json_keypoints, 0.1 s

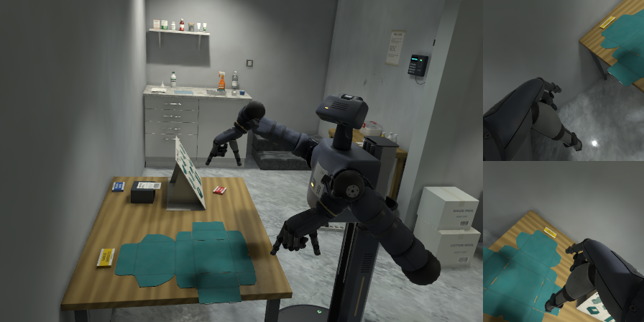R 508 24 396, 0 0 -100, 100 0 0, 72, tips 15 -12 123, 16 105 124, 6 43 75, -10 40 66, -21 38 60. L 358 494 327, 0 0 -100, -100 3 0, 72, tips 15 12 123, 16 -105 124, 6 -43 75, -10 -40 66, -21 -39 60. Base. Camera 654 1284 861, -16 -93 -34, -99 14 8
{"right": {"points": [507.8, 23.9, 515.9, 461.9, 23.8, 395.9, 553.6, 23.9, 395.9], "thumb": [15.1, -12.3, 123.0], "index": [15.6, 105.5, 123.8], "middle": [6.0, 43.2, 74.7], "ring": [-10.0, 40.1, 66.1], "little": [-20.8, 38.1, 60.3]}, "left": {"points": [358.1, 494.4, 446.7, 312.3, 495.4, 326.7, 404.0, 493.0, 326.7], "thumb": [15.1, 12.3, 123.0], "index": [15.6, -105.5, 123.8], "middle": [6.0, -43.4, 74.6], "ring": [-10.1, -40.1, 65.8], "little": [-21.5, -38.6, 60.0]}, "base": [0.0, 0.0, 0.000]}

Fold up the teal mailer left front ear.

{"right": {"points": [507.8, 23.9, 515.8, 462.0, 23.9, 395.9, 553.6, 23.9, 395.8], "thumb": [14.9, -12.0, 123.1], "index": [15.7, 105.7, 124.2], "middle": [6.0, 43.2, 74.6], "ring": [-10.7, 39.7, 66.5], "little": [-20.8, 39.1, 59.8]}, "left": {"points": [366.0, 487.8, 437.5, 319.3, 490.5, 317.8, 410.6, 484.0, 317.1], "thumb": [15.0, 12.0, 123.1], "index": [15.5, -105.6, 124.0], "middle": [5.8, -43.4, 75.4], "ring": [-10.2, -40.2, 65.7], "little": [-21.4, -39.1, 60.0]}}
